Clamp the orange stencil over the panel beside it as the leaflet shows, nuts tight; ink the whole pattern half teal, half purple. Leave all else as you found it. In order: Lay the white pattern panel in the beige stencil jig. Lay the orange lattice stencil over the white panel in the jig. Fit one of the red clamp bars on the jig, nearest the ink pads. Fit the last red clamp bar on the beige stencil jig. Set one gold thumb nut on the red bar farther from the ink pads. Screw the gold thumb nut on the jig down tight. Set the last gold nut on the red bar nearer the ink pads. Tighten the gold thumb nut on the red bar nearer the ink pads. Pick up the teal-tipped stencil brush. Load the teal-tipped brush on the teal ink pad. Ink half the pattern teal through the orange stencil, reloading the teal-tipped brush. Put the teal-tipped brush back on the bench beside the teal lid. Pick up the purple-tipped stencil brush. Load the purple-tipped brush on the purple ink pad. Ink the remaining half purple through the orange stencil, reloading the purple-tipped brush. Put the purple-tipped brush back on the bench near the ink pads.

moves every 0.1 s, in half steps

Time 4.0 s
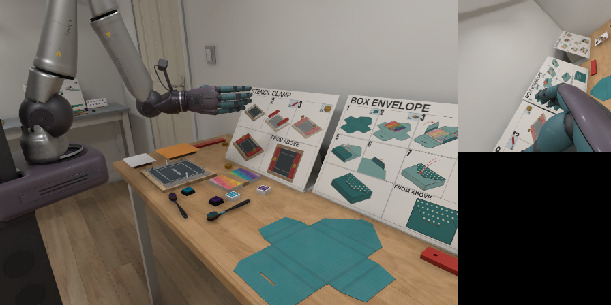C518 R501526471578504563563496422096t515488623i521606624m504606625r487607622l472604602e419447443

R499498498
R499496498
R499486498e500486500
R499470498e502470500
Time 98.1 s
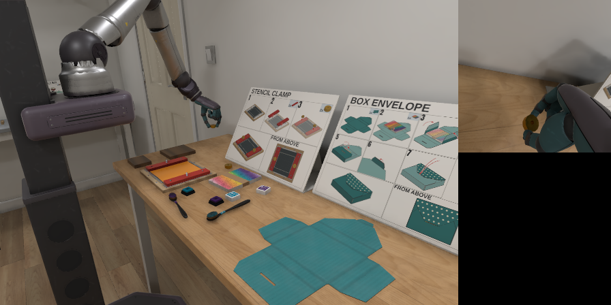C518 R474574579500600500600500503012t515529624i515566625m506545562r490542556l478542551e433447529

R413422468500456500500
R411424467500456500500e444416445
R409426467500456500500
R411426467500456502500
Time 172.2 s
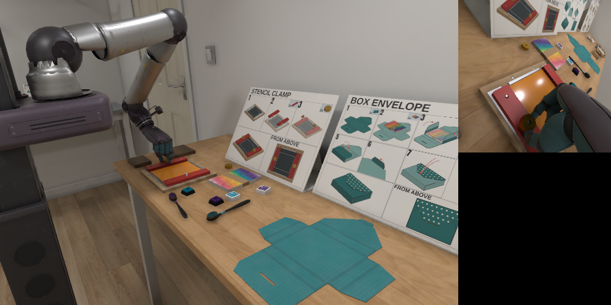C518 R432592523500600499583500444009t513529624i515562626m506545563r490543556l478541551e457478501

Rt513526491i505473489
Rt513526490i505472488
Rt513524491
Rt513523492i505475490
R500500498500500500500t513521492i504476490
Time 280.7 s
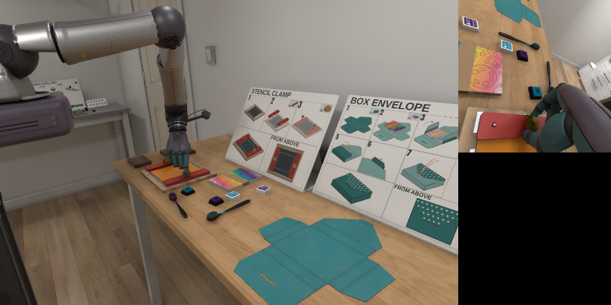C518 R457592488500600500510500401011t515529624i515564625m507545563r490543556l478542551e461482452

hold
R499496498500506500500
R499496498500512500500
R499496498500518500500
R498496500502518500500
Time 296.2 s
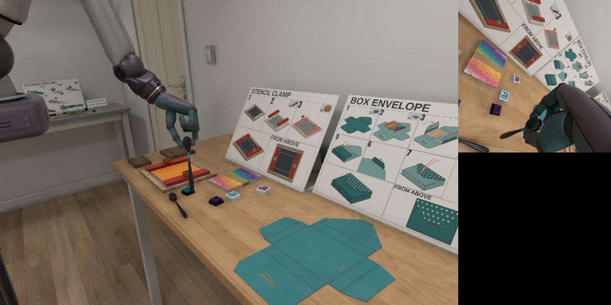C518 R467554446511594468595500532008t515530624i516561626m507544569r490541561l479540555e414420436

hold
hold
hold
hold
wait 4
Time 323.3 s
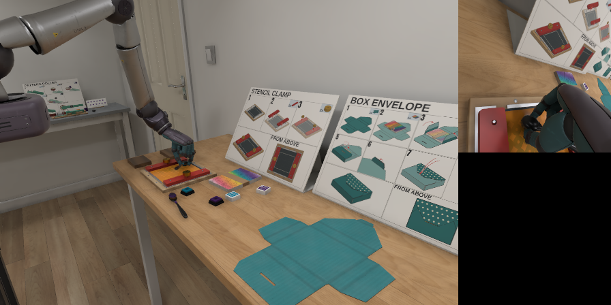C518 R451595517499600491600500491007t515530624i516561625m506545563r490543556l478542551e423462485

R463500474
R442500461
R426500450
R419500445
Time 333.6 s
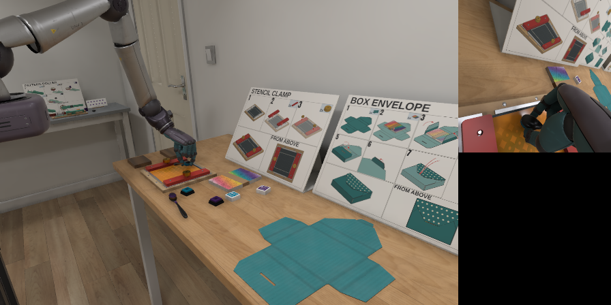C518 R453594514498600491598500480007t515532624i516562626m506545563r490543556l478542551e418460488

R499502498
hold
hold
R501500496
hold
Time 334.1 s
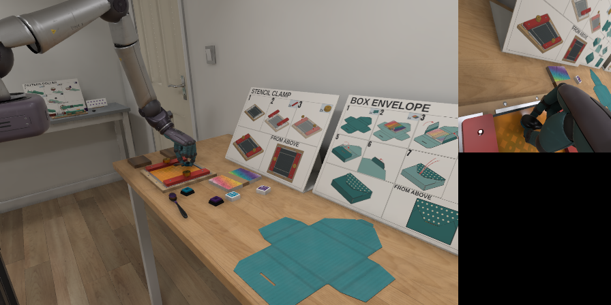C518 R453594514498600491598500480007t515532624i516562626m506545563r490543556l478542551e418461489

hold
R499500498
hold
R499502498
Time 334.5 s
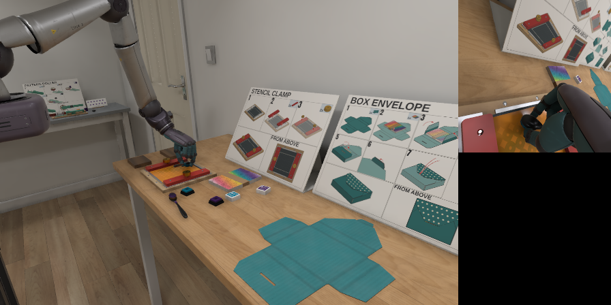C518 R453594514498600491598500480007t515532624i516562626m506545563r490543556l478542551e418461489

hold
hold
hold
hold
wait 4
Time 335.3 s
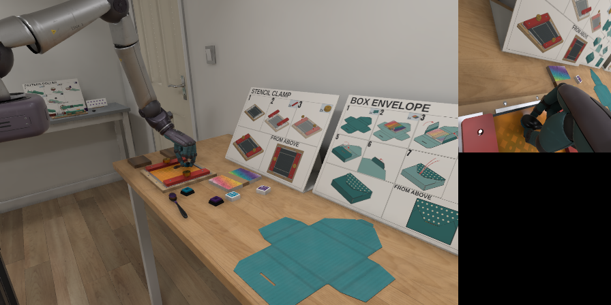C518 R453595514498600491598500480007t515532624i516562626m506545563r490543556l478542551e418461489

R491500494
R479500484
R458500471t501511496i501487495
R438500458
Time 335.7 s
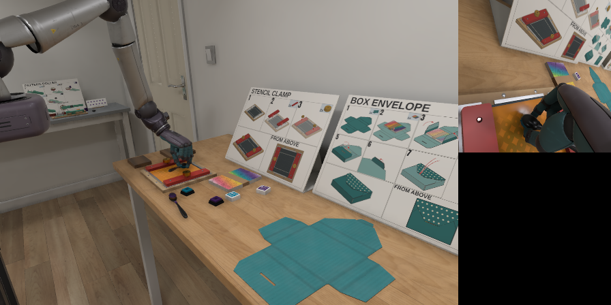C518 R449595511498600491598500480007t516531624i515561625m506545563r490543556l478542551e417460489

R424500448
R417500444
R416500442i502489497
R421498447
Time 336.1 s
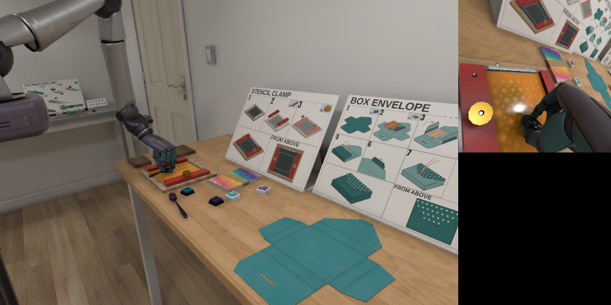C518 R435595502498600492598500480007t516531623i516561625m506545563r490543556l478542551e413457491

R443492463500498500500
R472486489500496500500
R515484524500490500500
R546486553500484500500
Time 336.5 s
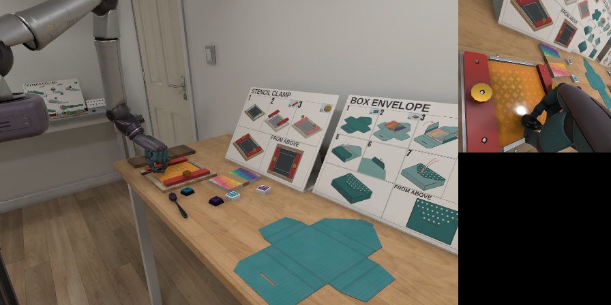C518 R432593501499600491599500484007t516531623i516561625m506545563r490543556l478542551e410455492

R569490571500478500500
R575496579500478500500
R576502577500478500500
R571506571502480500500
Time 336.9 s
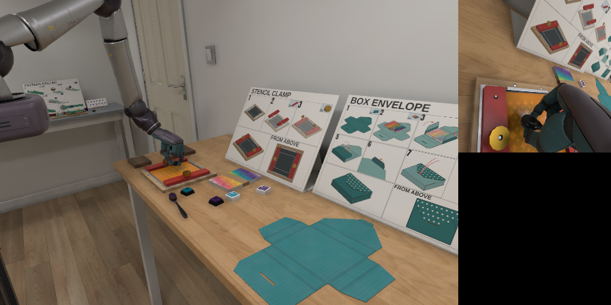C518 R444593515500600491600500497007t516531623i516561625m506545563r490543556l478542551e413456491

R549510550502486500500
R525512525502492500500
R499510504
R482504489500498498500
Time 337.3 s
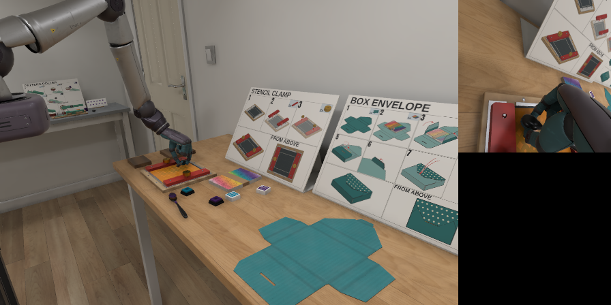C518 R449595520500600492600501502007t516531623i516561625m506545563r490543556l478542551e415460491

R459500473
R438500458
R424500448
R418500442
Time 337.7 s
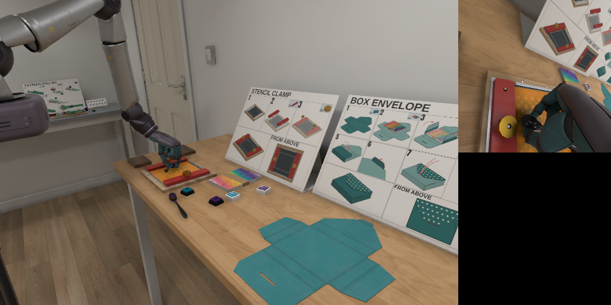C518 R438595513501600492600500502007t516531623i516561625m506545563r490543556l478542551e412458493

R416500442
R419498445
R443492463
R475486483500498500500
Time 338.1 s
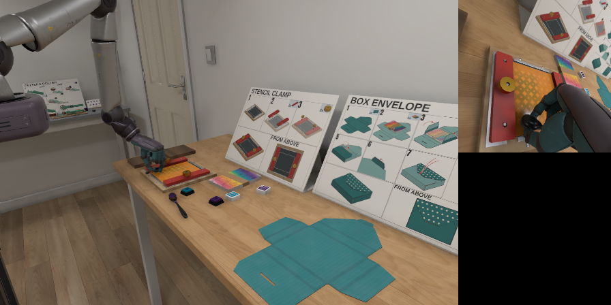C518 R426594505501600492600499502007t516531623i516561625m506545563r490543556l478542551e408456495

R521484516500496500500
R556486541500494502500
R578490559500494502500
R585496563500494500500
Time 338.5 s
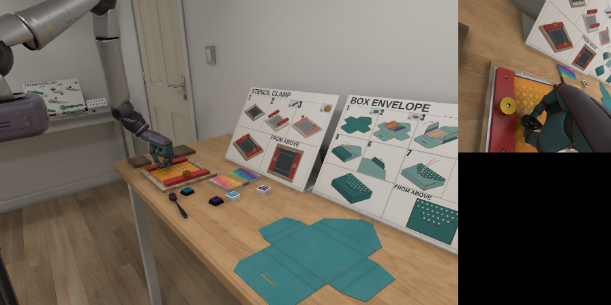C518 R435592513500600491600500505007t516531623i516561625m506545563r490543556l478542551e409455493

R585502563500494500500
R578506557
R556510539
R528512519
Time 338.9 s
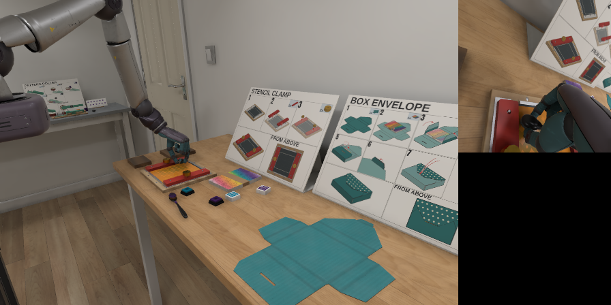C518 R448594522500600491600501508007t516531623i516561625m506545563r490543556l478542551e413458492

R500510500
R481504487
R458500471
R438500458
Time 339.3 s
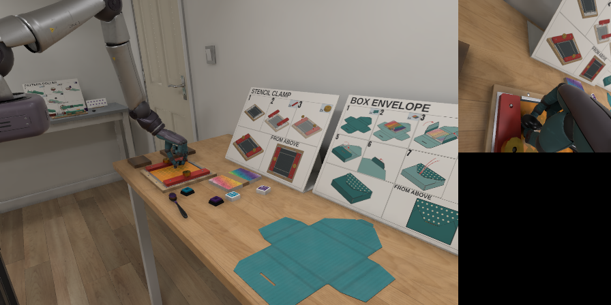C518 R444595520500600491600500508007t516531623i516561625m506545563r490543556l478542551e412459493

R424500448t500511497i501487496
R419500445
R415500444
R421498445
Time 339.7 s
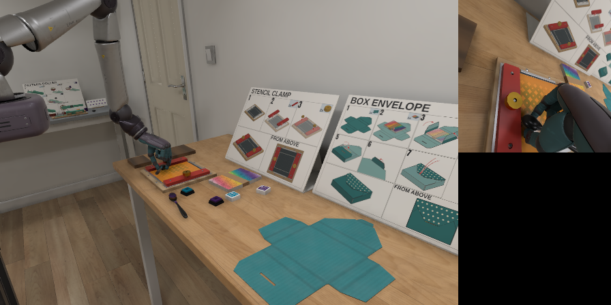C518 R430595510501600491600500508007t515531623i515561625m506545563r490543556l478542551e408457495

R447492458
R479486476500502500500
R529484501500510500500
R569486520500516500500
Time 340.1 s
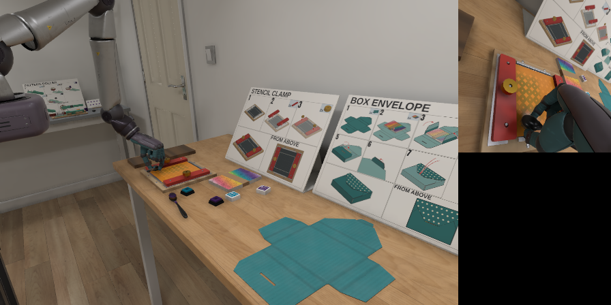C518 R428593507501600491600500504007t515531623i515561625m506545563r490543556l478542551e407455495

R595490532500520500500
R602496536500520500500
R602502536500520500500
R595508534500518500500
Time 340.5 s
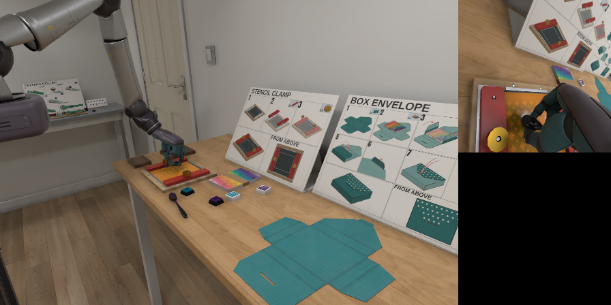C518 R445593514499600491600500492007t515531623i515561625m506545563r490543556l478542551e412456492

R567512521502514500500
R535512509
R503508495
R483504485500502498500
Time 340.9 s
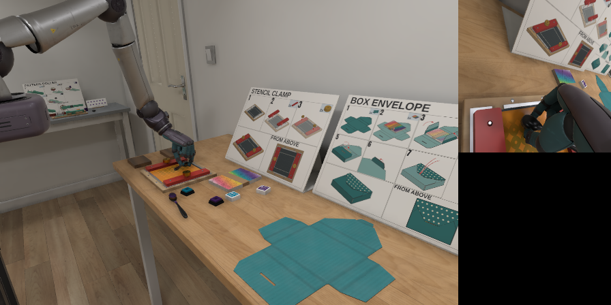C518 R451595516499600492599500488007t515531623i515561625m506545563r490543556l478542551e416460491

R458500471
R438500458
R424500448
R417500444
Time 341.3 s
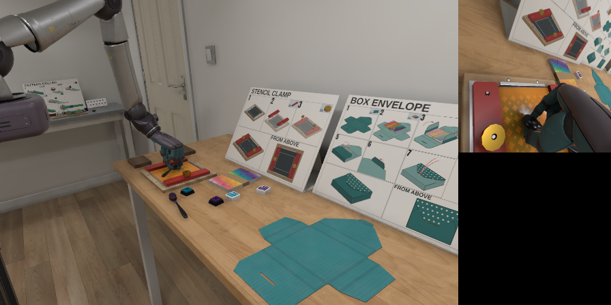C518 R441595509499600492599500487007t515531623i515561625m506545563r490543556l478542551e412458492

R415500444
R421498447t501513497i502486496
R446500462
R472500479
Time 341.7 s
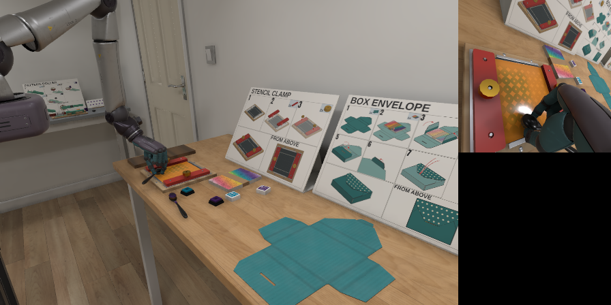C518 R429595501500600492599499487006t515532624i515561626m506545563r490543556l478542551e408456495

hold
Rt500512496i503483494
R495500495
Rt499510497i503485495
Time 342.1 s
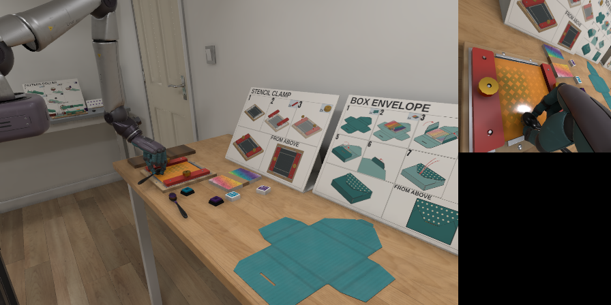C518 R429595501500600492599499487005t518534623i515562626m506545563r490543556l478542551e408456495

R497492495t498507498i502487496
R502486500t497504499i501489497
R529484518t498504499i501491498m500500501r500500501l500500501
R561486538t499504499i501493498m500500502r500499502l501499502
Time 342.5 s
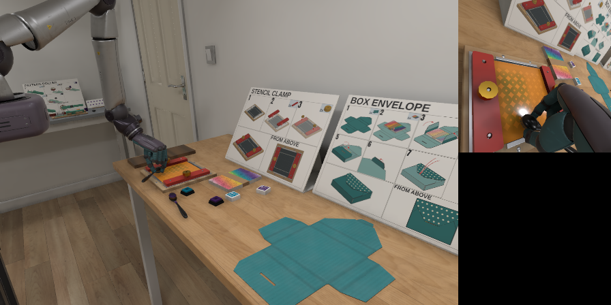C518 R431593502499600492599500487007t515531624i516561626m506545563r490543556l478542551e408455494

R584490552t500504499i501495498m500499504r500499503l501499503
R591494556t500503500i501495499m500499504r500499503l501499503
R589500555i500496499m500499504r500499503l500499503
R582506552m500500503r500499503
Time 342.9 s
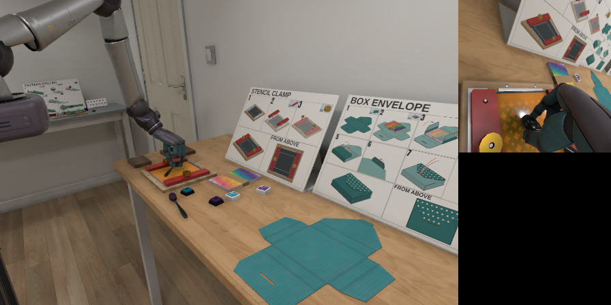C518 R446593512499600491599500487008t515530625i516561626m506543568r490541560l479540555e413456491

R557512537t500503499i500497499m500500503l500499502
R531514518r500500502
R509510504506500500500m500500502
R501504496513500499500l500500501
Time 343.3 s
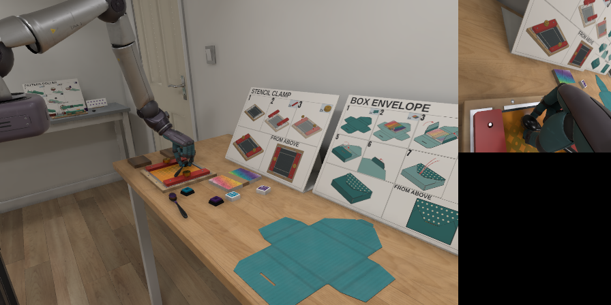C518 R452595516499600493599500487008t515530625i515561626m506543571r490541563l478539557e415460491

R500498492522500495500r500500501
R500496492528500495500m500500501
R498498493528500497500
R498498493523500498500
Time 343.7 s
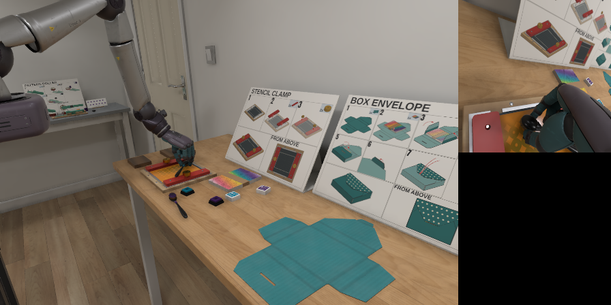C518 R452595516501600508599500487008t515530624i515561626m506543572r490541563l478539557e415459490

Rt500501500i500499500m500500501r500499501l501500501
Rt500498500i500504500m500500502r500500502l501500502
Rt500496500i500506500m500500502l500500502
Rt500496500i499506500r500500502
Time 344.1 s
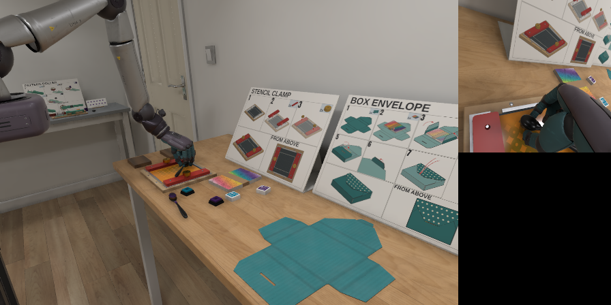C518 R452595516502599512599500487012t515527625i516565626m506543574r490541565l479539559e417459489

Ri499504500m500500501l500500501
hold
hold
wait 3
R500498500492500500500
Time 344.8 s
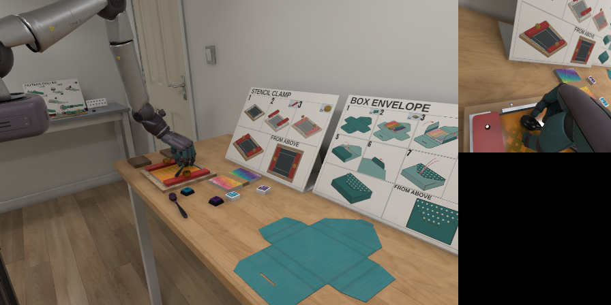C518 R452595516502599512599500487016t515525625i515568626m506543574r491540566l479539560e417459489

R501498502483500502500
R502498509470500503500
R501500511464500505500
R499500512463500507500
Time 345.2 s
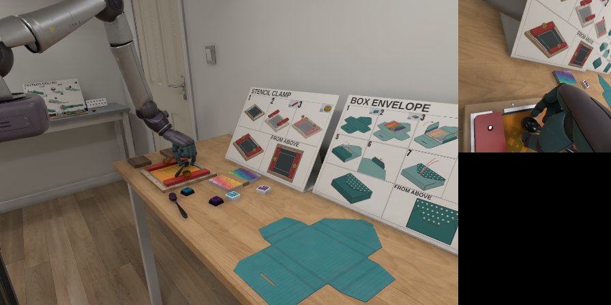C518 R453595517500600495599499487016t515525625i515568626m506543574r491540566l479539560e414460492

R498500508469500507500
R499498504481500503500
hold
hold
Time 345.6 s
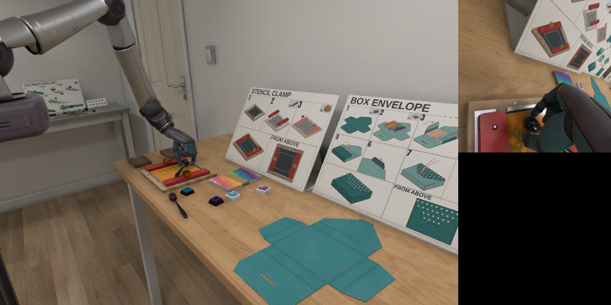C518 R452595518498599483599500487016t515525625i515568626m506543574r491540566l479539560e414462493

Rt500507500i500494500
hold
Ri501493500
Rt500502499i500497499
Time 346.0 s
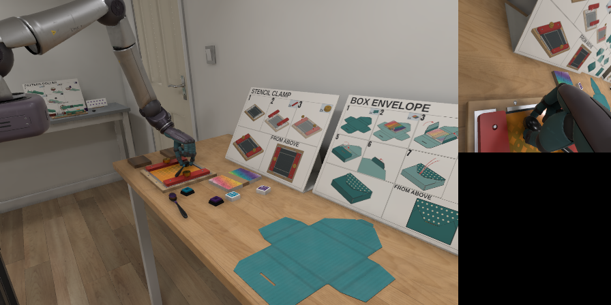C518 R452595518498599483599500487009t515530625i515564626m506543574r491540566l479539560e414462493

Rm500500499r500500499l500500499
Ri500498499
Rm500500498
R499486496496500501500r500500499l500500499
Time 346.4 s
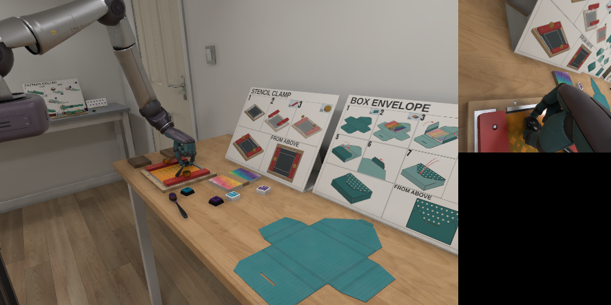C518 R452595518498599483599500487009t515529624i515563626m506543573r491540565l479539559e414462493

R498472493491500502500
R498448491483500502500
R497430487476500504500
R498420483470500505500
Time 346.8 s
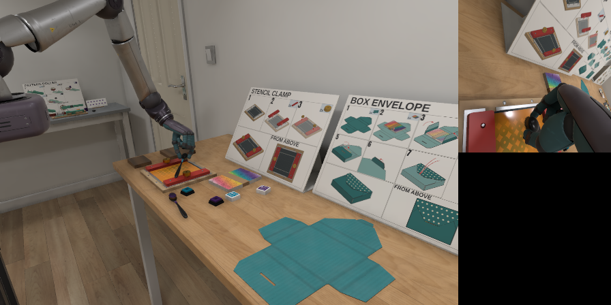C518 R452586516497596473599500487009t515529624i515563626m506543572r491540565l478539558e414458491

R498420477464500505500
R494430474459500506500
R495438472459500506500
R494454476466500506500
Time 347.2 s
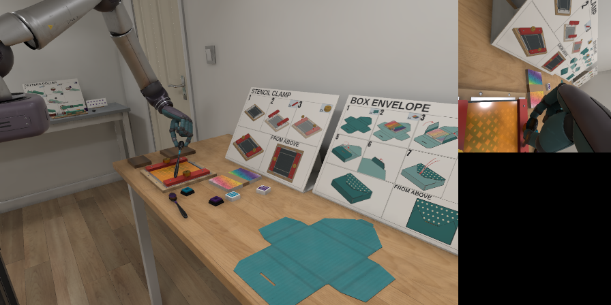C518 R451573511494587451599500487009t515530624i515563626m506543572r491540565l478539558e413453489

R497466481474500504500
R497480487485500502500
hold
hold
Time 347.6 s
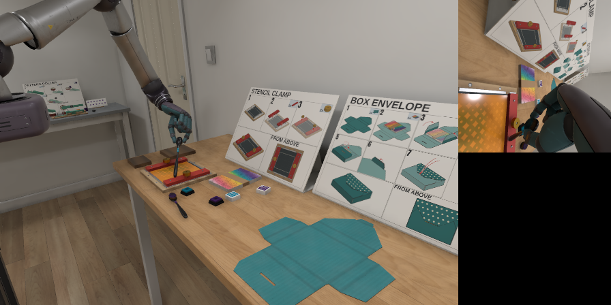C518 R451570509492582444599500487009t515530624i515563626m506543572r491540565l478539558e412453490

hold
Rt501502500
hold
Rt501505499i501496499m500500499r499500499l501500499
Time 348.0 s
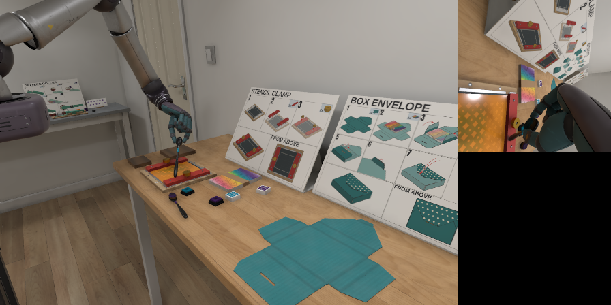C518 R451570509492582443599500487008t516530624i515563626m506543572r491540565l478539558e412453490

Rm500500497r499500498l501500498
R501494496502500499500r500500497
R499486496504500499500t500504499i500496499m500500497l500501498
R500470492513500497500r500501498
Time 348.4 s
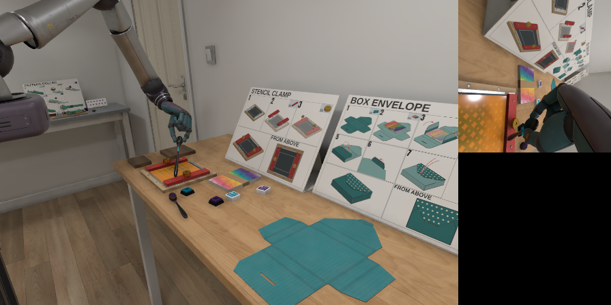C518 R451569509493583445599500487008t516531624i515563625m507544569r490540562l479540556e412452489

R499452487521500497500
R494436482532500496500
R487430476538500495500e473402435
R478438472540500496500
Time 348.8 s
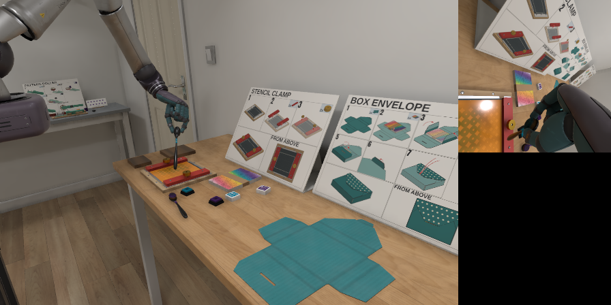C518 R450559507495592462599500487008t516531624i515562625m507544569r490541561l479540555e410439481

R471454468538500495500
R469472469530500497500
R473486477521500497500
R482494483
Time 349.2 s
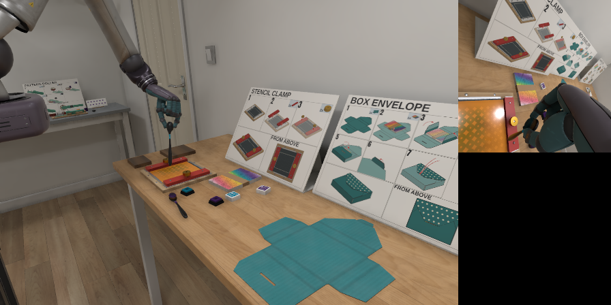C518 R445554503497597477599500487008t516531624i515562625m507544569r490541561l479540555e405427472

hold
R495500495502500500500
hold
hold
R501498496
